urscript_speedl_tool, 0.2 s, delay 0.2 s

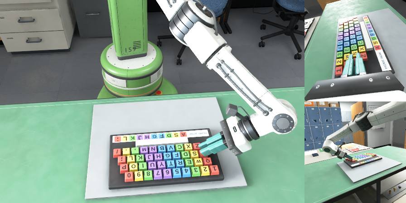R 153 657 443, -79 60 -7, -8 0 100, 9. Base. Camera 722, 0 72 70, 100 0 0

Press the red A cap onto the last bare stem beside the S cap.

speedl(in_tool([-0.001, 0.001, 0.002, 0.00, 0.00, 0.00]), a=5)
rq_move(229)
set_base([0.000, 0.000, 0.00])
